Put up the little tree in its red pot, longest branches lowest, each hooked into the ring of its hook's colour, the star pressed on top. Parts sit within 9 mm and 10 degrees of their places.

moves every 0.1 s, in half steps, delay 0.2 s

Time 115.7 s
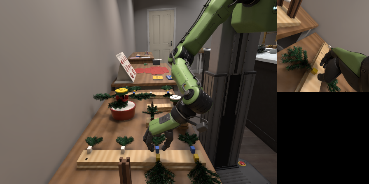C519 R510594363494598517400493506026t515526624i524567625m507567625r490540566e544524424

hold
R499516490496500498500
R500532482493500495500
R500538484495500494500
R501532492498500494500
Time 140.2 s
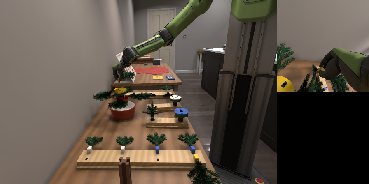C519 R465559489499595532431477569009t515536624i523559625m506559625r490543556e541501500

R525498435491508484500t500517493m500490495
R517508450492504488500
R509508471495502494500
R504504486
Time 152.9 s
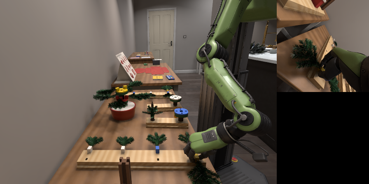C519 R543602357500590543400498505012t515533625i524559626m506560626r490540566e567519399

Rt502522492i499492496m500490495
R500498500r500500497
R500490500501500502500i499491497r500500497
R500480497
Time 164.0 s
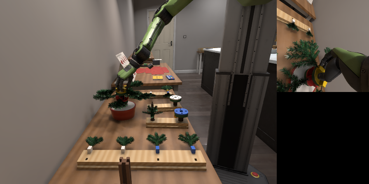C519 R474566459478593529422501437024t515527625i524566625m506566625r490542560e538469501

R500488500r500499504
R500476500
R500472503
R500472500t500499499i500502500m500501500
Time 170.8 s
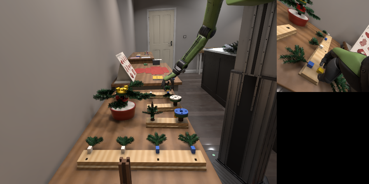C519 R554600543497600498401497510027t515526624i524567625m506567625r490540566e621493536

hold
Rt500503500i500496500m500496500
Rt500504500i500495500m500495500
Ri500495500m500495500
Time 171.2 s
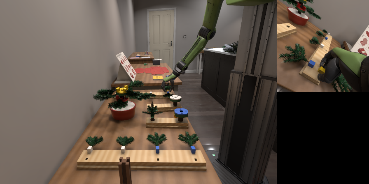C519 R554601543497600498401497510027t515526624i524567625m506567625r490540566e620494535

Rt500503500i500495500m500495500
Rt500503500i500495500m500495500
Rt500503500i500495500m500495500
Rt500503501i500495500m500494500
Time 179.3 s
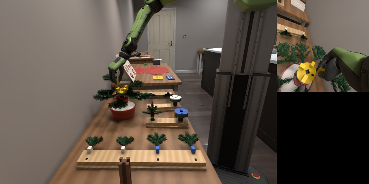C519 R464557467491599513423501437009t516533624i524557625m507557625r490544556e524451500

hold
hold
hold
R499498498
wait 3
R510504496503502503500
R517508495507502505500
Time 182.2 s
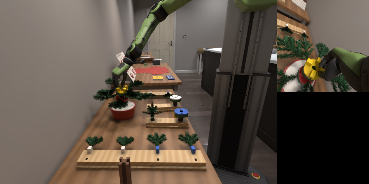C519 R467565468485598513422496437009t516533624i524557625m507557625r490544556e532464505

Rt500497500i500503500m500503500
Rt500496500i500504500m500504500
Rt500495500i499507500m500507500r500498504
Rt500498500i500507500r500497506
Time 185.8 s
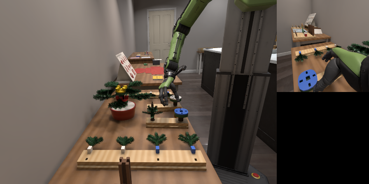C519 R539582436522588458421491439089t515495625i524599626m507599625r490540566e571489514

hold
hold
hold
hold
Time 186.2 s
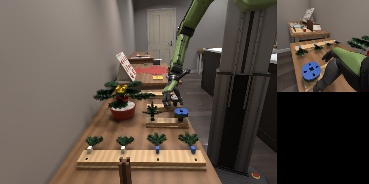C519 R543587438521590461419494442089t515495625i524599626m507599625r490540566e576492513

hold
hold
R511504485500498503500
R523508472502498506500
R529516464501500504500
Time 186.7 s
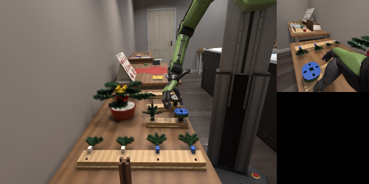C519 R543587438521590462419494441089t515495625i524599626m507599625r490540566e576491513

R528522465500502503500
R519528476500502503500
R511526488
R505518496
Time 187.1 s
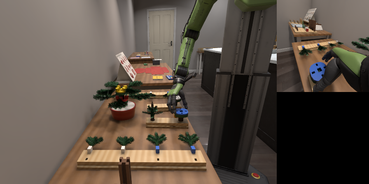C519 R548591430518591462419491442089t515495625i524599626m507599625r490540566e582497509

R502506499500500500500
hold
Rt500503500i500497500m500496500
Rt500504500i500496500m500495500
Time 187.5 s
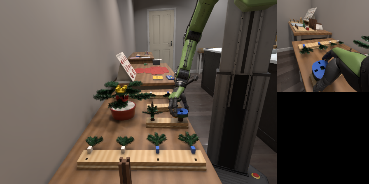C519 R549594429517591462419491442089t515495625i524599626m507599625r490540566e585500506

R500500500t500504500m500495500
Rt500504500i500497500m500495500
Rt500504500i500497500m500495500
Ri500496500m500495500
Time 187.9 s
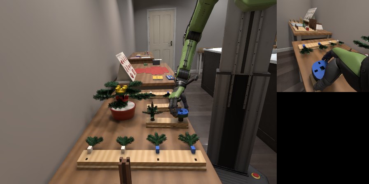C519 R549594429517591462419491442081t515499625i524595626m507594625r490540566e585500506

Rt500503500m500495500
Rt500503500i500497500m500495500
Rt500503500i500497500m499500500
Rt500498500i500496500m500501500
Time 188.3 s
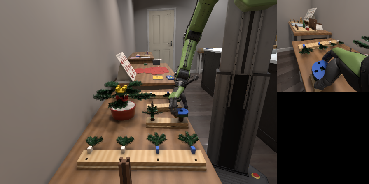C519 R549594429517591462419491442071t515503625i524590626m507589625r490540566e585500506

hold
Rt500504500i500499500m500497500
Rt500512500i499497500m500494499r500500498
Rt501519500i499494500m500491499r500500497
R500498500i499492500m500491499
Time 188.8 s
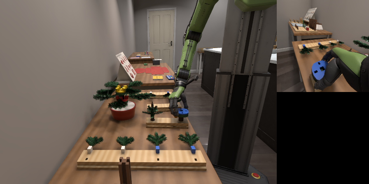C519 R549594429517591462419491442071t515503625i524588626m506588625r490540566e585500506

R500490500t501517499i500491500m500490499r500500497
R500480500r500500497
R500474500500500497500t500517499
R500474500r500500497
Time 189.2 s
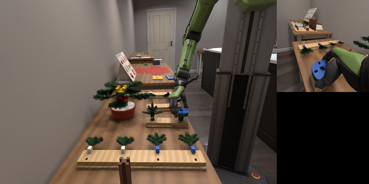C519 R549592429517591462419491442068t515505625i524588626m506588625r490540562e585500506

R499472498502498499500
R497472500r500501497
R492472509497498497500
R482474522495498494500
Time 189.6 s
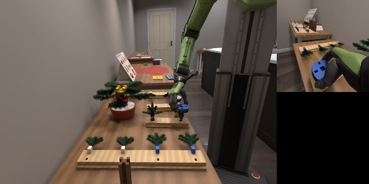C519 R549587429519591463420493441068t515505624i524587626m506588625r490540559e583496510

R465476539491498492500r500501498
R448476553488496489500
R435474568487494485500
R424470575484494482500
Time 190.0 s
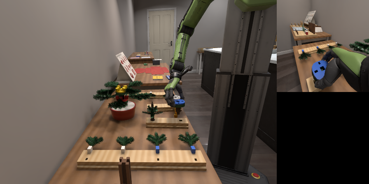C519 R544581435524588459420493440068t515505624i524587626m506588625r490542557e576490514

R419460571484492479500
R419452566487492479500
R421442556490490480500
R422436550493490480500
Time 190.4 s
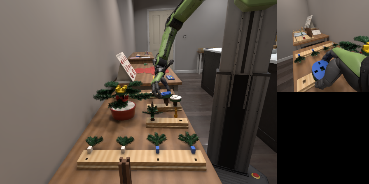C519 R529573450538579451423497436068t515505624i524587626m506588625r490542556e558478517

R418434546495492483500
R415438540499494487500
R410440531t502517500i498492500r500501500
R407442521503498500500
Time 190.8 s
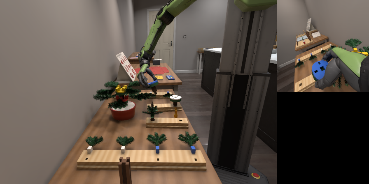C519 R512560461551571451427505431068t515505624i524587626m506588625r490542556e543468513

R410444513505500503500
R417448506505500506500
R433456503504500507500
R448464501502500506500
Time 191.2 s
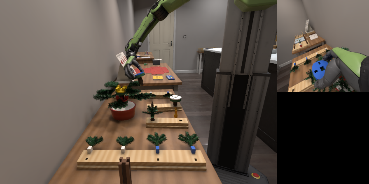C519 R493548465552572454428507430068t516504625i523587626m506587625r490543556e533461508

R472478501
R492492499501500502500
hold
Rt500518499
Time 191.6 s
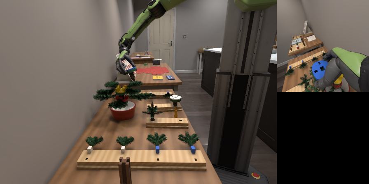C519 R484542466550574455428506431068t516504625i523587626m506587625r490543556e528458504

hold
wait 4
R503504500
R503516500e501518502
R500528500e500532500
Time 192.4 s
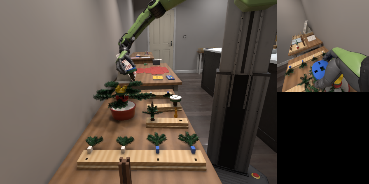C519 R484542465549575455428506431068t515505625i523587626m506587625r490543556e528458504

R497532500e499534498
R497520500e499522498
hold
hold
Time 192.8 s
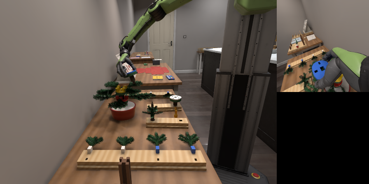C519 R484547466549575455428506431068t515505625i523587626m506587625r490543556e528463504

R499496498
R479492494501502507500t499517499i500492500
R454488490505504514500
R433484490509506522500
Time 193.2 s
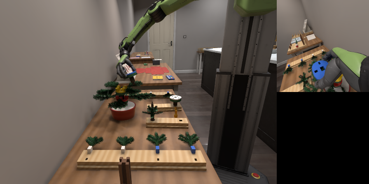C519 R484548465549575455428506431068t515505625i523587626m506587625r490543556e528464504

R421482489510510526500
R421484495509512529500
R430492503511514528500t502518500
R455504513510512520500
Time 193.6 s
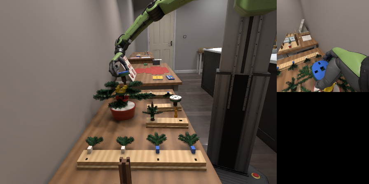C519 R470545464536583457425499434068t514504624i524587626m506587625r490543556e526462501

R479516518509508513500
R495514512
R500506503503502503500
hold
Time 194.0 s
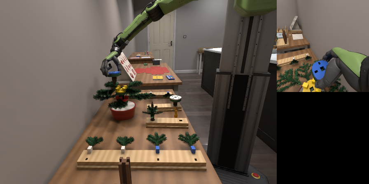C519 R460546466520590461421492439068t514504625i524587626m506587625r490543556e525463500

hold
hold
R501498502
hold
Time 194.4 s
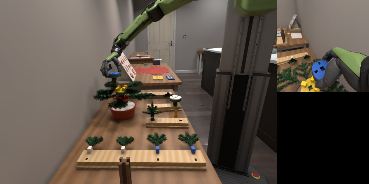C519 R459547466519591462420492440068t514504625i524587626m506587625r490543556e525463500

R500498500500500500500
R502498499
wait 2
R512500495505496496500
R523502493508494491500
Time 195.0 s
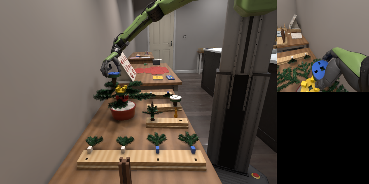C519 R460547466519591462421492440068t514504625i524587626m506587625r490543556e525463500

R532504494504492489500
R533504495499492490500t502518499i498492500
R527514497
R520522498500500500500
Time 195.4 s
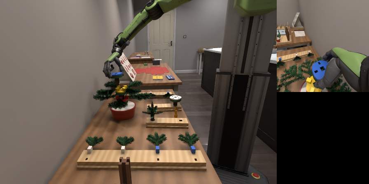C519 R464548465527590466423498436068t514504625i524587626m506587625r490543556e524460500

R513528499501504504500
R506526498502504506500
R504518499502504506500
R502510499
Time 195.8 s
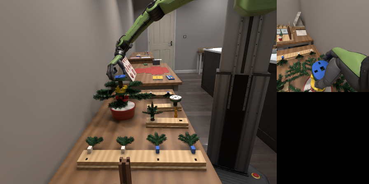C519 R468552465526590466423498436068t515505624i523587626m506587625r490543556e526462502

R502510499501502504500
R504514499501502504500
hold
hold
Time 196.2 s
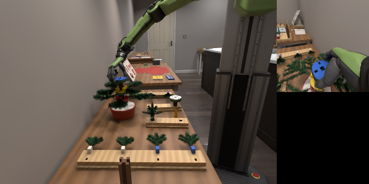C519 R469555465523591466422496438068t515505624i523587626m506587625r490543556e527464502

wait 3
R500498500
Rt500517499
hold
hold
R500506500500502503500
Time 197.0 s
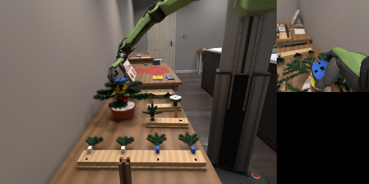C519 R469556465522592466422496438068t515504624i523587626m506587625r490543556e528465503

R502510499
R503512500501502504500
R503510500
hold
Rt500513500i500494500m500493499
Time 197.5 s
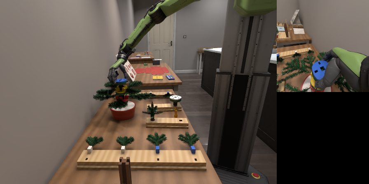C519 R469558465520592466421495439068t515504624i523587626m506587625r490543556e529466503

Rt500504500i500498500m500498500
Rt500499500i500501500m500501500
Rt500498500i500502500m500502500
Rt500497500i500504500m500503500
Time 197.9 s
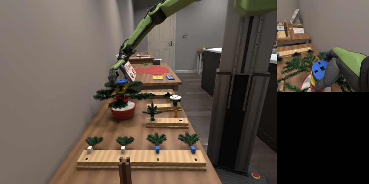C519 R469559465519592466421494439069t515504624i524587626m506587625r490543556e529467503

Rt500496500i500504500m500504500
Rt500493500i500508500m500509500r500498504
Rt500495500r500497506
Rm500505500r500497507
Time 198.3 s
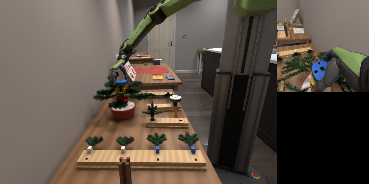C519 R469558465519592466421494439076t515500624i524591626m506591625r490543556e529467503

Rr500499506
R500498500r500500504
R499490498499498496500
R499478498498496494500r500500501
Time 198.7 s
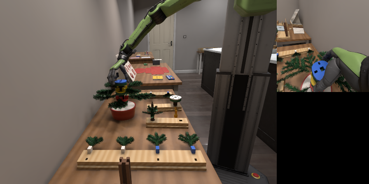C519 R469558465519592466421494439088t515495624i524597626m506598625r490540563e529467503

R499472498498494491500r500500501
R498470501498494491500t500505500i500497500m500496500
R489474512502496496500t500513500i500489500m500488500
R479478524506498500500t500513500i500489500m500488500
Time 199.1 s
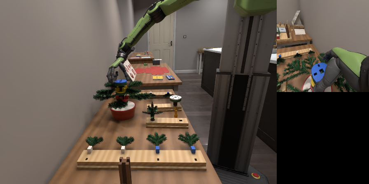C519 R469555465523591466422496437088t515495624i524597626m506598625r490540565e528464503

R469490541509504508500t500512500i500489500m500488500
R464500550513508512500t500512500i500489500m500488500
R466508549513512515500t500512500i500489500m500488500
R472512541512510514500t500510500i500489500m500488500
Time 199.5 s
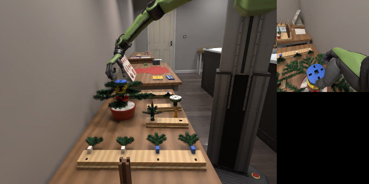C519 R465551470523592469423498437063t515508624i524586626m506586625r490540566e526461501

R484510525508506509500t500509500i500489500m500490500
Rt500507500i500494500m500495500
Rt500502500i500495500m500496500
Rt500503500
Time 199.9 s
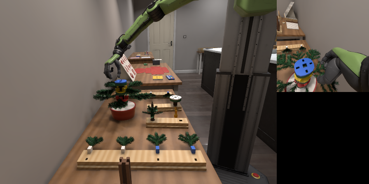C519 R459553478513596476419496442036t515521624i524572626m506571625r490540566e526463502

Rt500502499i500496499m500497499
Rt500502500i500499500m501500500
B500500496
Rm500501500 B500500482
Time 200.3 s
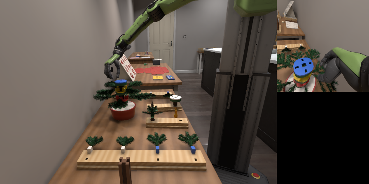C519 R459553478513596476419496442026t515526624i524566625m506567625r490540566e526463502

R501500502i500501500 B500500463
R501500504 B500500447
R501498507498502501500 B500500439
R501498504 B500500438
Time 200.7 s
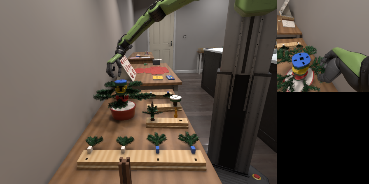C519 R461553491511596476415497447027t515526624i524567626m506567625r490540566e529463507

B500500445
B500500459
B500500478
R498500494
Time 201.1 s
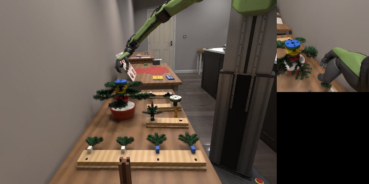C519 R471553521506596473407496463027t515526624i524568626m506567625r490540566e541463525

hold
hold
hold
hold
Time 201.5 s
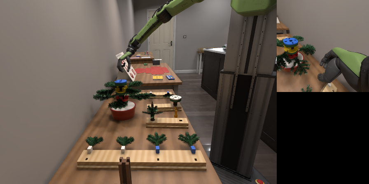C519 R472553524505596473406496466027t515526624i524568626m506567625r490540566e544463529

R500502503501502502500
R495516512508506506500
R493536525516514512500
R495554537523520517500
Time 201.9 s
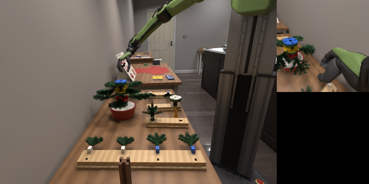C519 R472553525504596474406495466027t515526624i524568626m506567625r490540566e544463529

R501568547529526517500
R512582550534532515500
R522592550540536510500
R536592538542534503500
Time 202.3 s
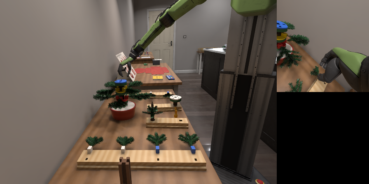C519 R471565534491599492403489480027t515526624i524568626m506568625r490540566e549470529

R547590526539530495500
R547578512532526491500
R543564500525520489500
R532548494516514491500
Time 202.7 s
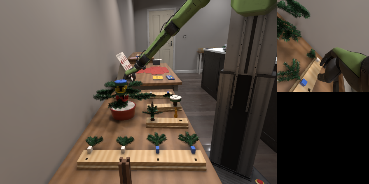C519 R479585542492597522400492501027t515526624i524568626m506567625r490540566e556485525

R523538490509508492500
R512520492505504496500
hold
hold
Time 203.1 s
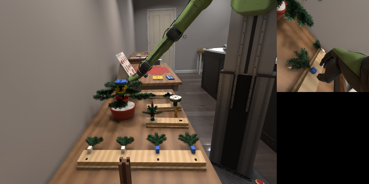C519 R485594541500595532400497509027t515526624i524568626m506567625r490540566e559494519

hold
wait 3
R499516493496498501500
R501530486491498502500
R501536486493500501500
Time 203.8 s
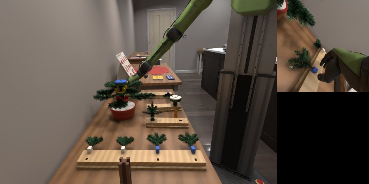C519 R485594541501594533400497509027t515526624i524568626m506568625r490540566e559495518

R498528491
R499518496
hold
hold
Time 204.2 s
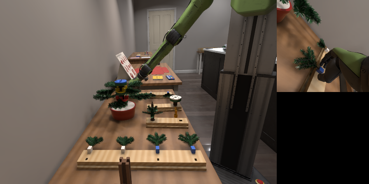C519 R485601538500596529400497509027t515526624i524568626m506568625r490540566e556501509

Rt500504500i500495500m500497501
Rt500505500i500494500m500496501
Rt500505500i500494500m500496500
Rt500504500i500494500m500494500
